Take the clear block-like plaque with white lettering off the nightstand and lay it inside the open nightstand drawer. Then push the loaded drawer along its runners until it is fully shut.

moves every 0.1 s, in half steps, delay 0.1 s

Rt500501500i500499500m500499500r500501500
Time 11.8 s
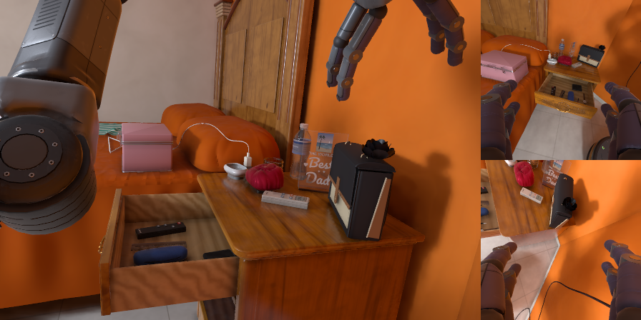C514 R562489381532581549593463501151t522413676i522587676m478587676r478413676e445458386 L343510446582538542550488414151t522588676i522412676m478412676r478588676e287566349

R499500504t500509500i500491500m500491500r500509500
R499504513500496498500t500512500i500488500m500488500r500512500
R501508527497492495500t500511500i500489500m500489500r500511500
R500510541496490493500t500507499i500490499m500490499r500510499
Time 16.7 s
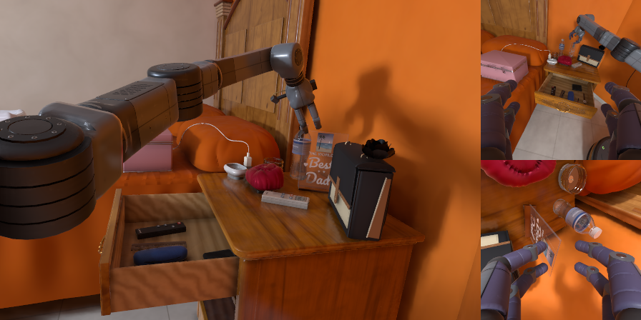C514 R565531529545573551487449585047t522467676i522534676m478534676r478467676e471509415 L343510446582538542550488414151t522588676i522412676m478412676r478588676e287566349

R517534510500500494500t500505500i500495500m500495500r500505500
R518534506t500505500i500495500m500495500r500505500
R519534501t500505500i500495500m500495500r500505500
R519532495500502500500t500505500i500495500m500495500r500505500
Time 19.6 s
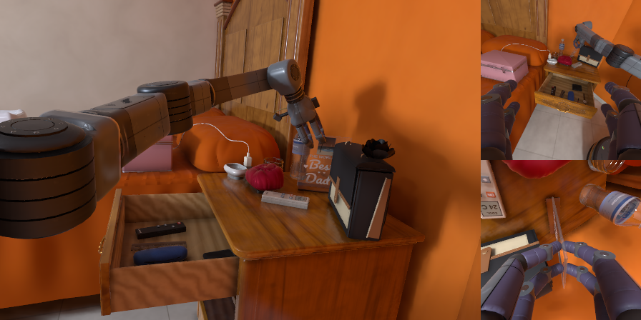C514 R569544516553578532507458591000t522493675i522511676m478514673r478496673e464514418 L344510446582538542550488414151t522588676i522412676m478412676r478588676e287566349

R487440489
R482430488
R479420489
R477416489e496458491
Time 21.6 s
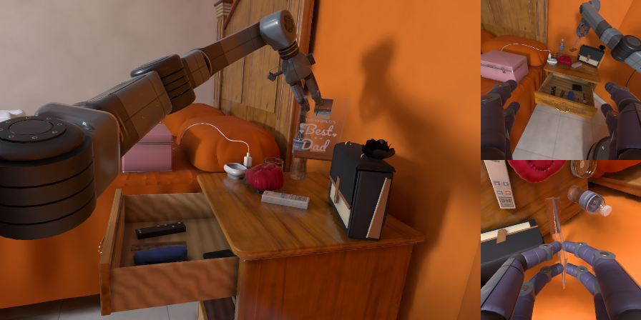C514 R561513511553578532507458590000t522493675i522511676m478514673r478495674e464506416 L343510446582538542550488414151t522588676i522412676m478412676r478588676e287566349

R488498501
R469496502502502500500
R449492503503508497500
R429492506505512497500
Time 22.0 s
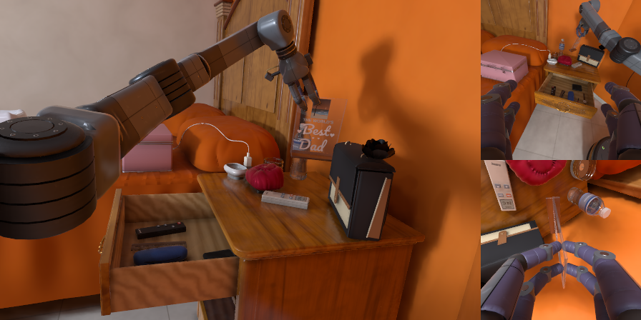C514 R557513512554578532508457590000t522493675i522511676m478514673r478495674e459508418 L344510446582538542550488414151t522588676i522412676m478412676r478588676e287566349

R411494508507518496500
R399492509509524494500
R391492509509526494500
R389492510509528494500
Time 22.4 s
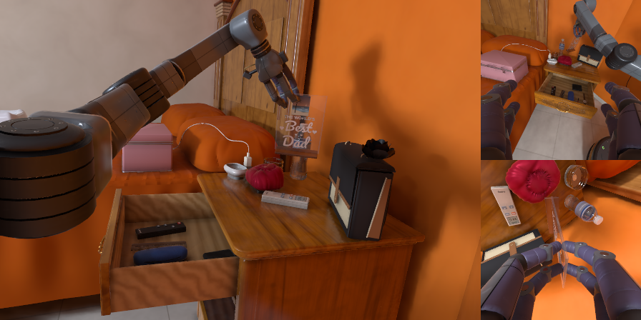C514 R537511514561574528520452585000t522493675i522511676m478514673r478495674e443515419 L344510446582538542550488414151t522588676i522412676m478412676r478588676e287566349

R389492510511530493500
R389494510511530493500m500476488r500520490
R390498507510528491500
R393504503510528491500e459510492
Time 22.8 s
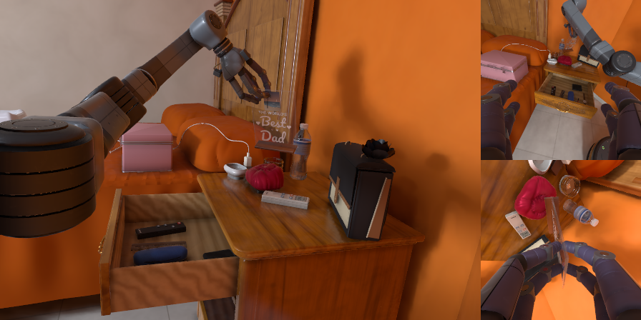C514 R513510516569569519535444575000t522493675i522511676m478514673r478495674e433520418 L343510446582538542550488414151t522588676i522412676m478412676r478588676e287566349

R398516495510528491500e454512491
R401526486510528491500e454522491
R406540479510528491500e454536489
R411550473508526492500e451542486
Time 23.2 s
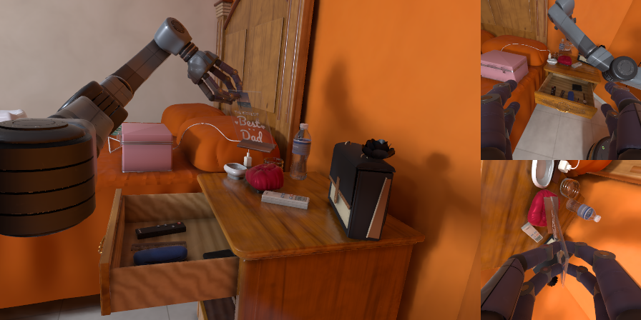C514 R491515514577564509546436562000t522493675i522511676m478514673r478495674e423525416 L343510446582538542550488414151t522588676i522412676m478412676r478588676e287566349

R412552469508524490500
R411554465506522492500
R411556465505516495500
R413554467503510495500
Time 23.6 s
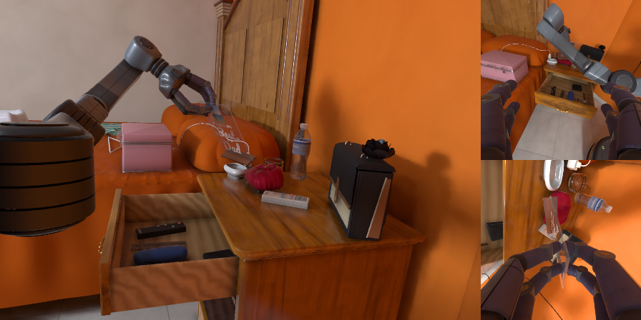C514 R472527507581559500551430550000t522493675i522511676m478514673r478495674e412535411 L343510446582538542549488414151t522588676i522412676m478412676r478588676e287566349

R413554467501506496500
R412554465500504498500
R412556465
R415556466
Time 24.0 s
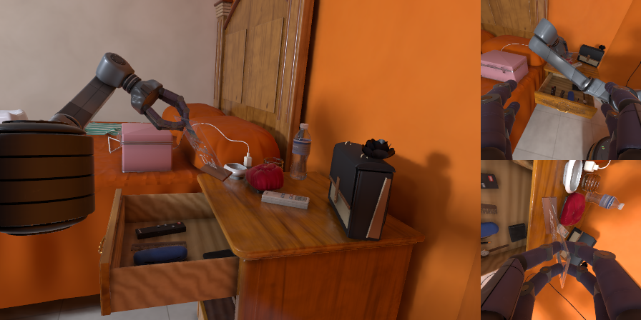C514 R453539499582558498552429547000t522493675i522511676m478514673r478495674e401545403 L343510446582538542549488414151t522588676i522412676m478412676r478588676e287566349

R421560467m500476487r500519491
R432564468e477544469
R449572472e498558476
R470578479500502498500e513564480
